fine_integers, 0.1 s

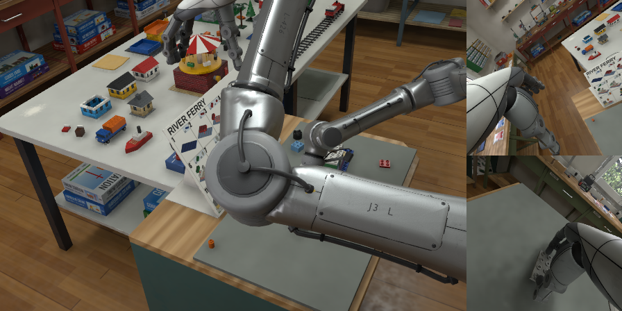R 555 -247 24, 0 0 -100, 6 100 0, 29, tips 14 19 123, 16 83 124, 7 47 80, -10 43 71. L 675 -5 599, 0 0 -100, -100 0 0, 104, tips 9 10 133, 25 -112 135, 6 -113 135, -11 -113 131. Base. Camera 293 661 957, 37 -71 -60, -90 -42 -6
55453,-24745,2390,999,31385,73,2947,1447,1906,12263,1627,8271,12363,675,4675,8007,-1041,4336,7137,67488,-456,59856,22219,-22210,-48,10370,877,990,13309,2491,-11247,13484,648,-11255,13532,-1138,-11326,13128,0,0,0

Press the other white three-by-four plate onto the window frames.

55477,-24788,1989,1000,31373,63,1301,1529,2468,12199,1720,7610,12306,644,4672,8081,-1029,4322,7089,67463,-474,59868,22219,-22213,-38,10370,877,990,13309,2491,-11247,13484,648,-11255,13532,-1138,-11327,13128,4,1,4
